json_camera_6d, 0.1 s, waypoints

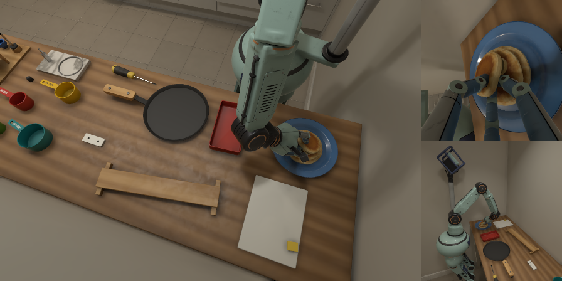R 293 7 706, 78 11 62, -60 42 68, 2, tips 0 -10 148, 6 5 149, -7 5 149. Base. Camera 723, -4 -40 -92
{"arm": {"position": [0.293, 0.007, 0.706], "rotation": [0.188, 0.899, -0.395, -0.602, 0.423, 0.677], "gripper": 0.002, "thumb": [0.000, -0.010, 0.148], "index": [0.006, 0.005, 0.149], "middle": [-0.007, 0.005, 0.149]}, "base": [0.000, 0.000, 0.000]}

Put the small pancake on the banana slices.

{"arm": {"position": [0.294, 0.007, 0.704], "rotation": [0.183, 0.899, -0.398, -0.606, 0.423, 0.674], "gripper": 0.000, "thumb": [0.000, -0.004, 0.146], "index": [0.000, 0.000, 0.145], "middle": [-0.002, 0.002, 0.146]}, "base": [0.000, 0.000, 0.000]}
